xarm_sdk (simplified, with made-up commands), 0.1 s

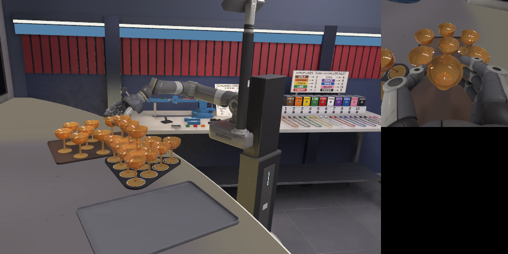R 413 614 148, 24 78 -57, 96 -29 0, 78, tips 0 -50 176, 30 44 178, 0 51 178, -30 44 178. Base. Camera -957 1402 575, 68 -67 -29, -69 -72 3
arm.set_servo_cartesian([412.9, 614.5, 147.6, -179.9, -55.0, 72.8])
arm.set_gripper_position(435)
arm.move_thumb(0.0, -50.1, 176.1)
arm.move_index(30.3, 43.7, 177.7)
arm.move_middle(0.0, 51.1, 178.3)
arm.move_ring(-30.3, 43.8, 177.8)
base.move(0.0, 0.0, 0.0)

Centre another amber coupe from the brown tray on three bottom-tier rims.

arm.set_servo_cartesian([373.7, 606.5, 175.4, -179.9, -55.0, 73.3])
arm.set_gripper_position(351)
arm.move_thumb(0.0, -47.1, 175.9)
arm.move_index(30.3, 43.5, 177.7)
arm.move_middle(0.0, 46.1, 178.2)
arm.move_ring(-30.3, 43.5, 177.8)
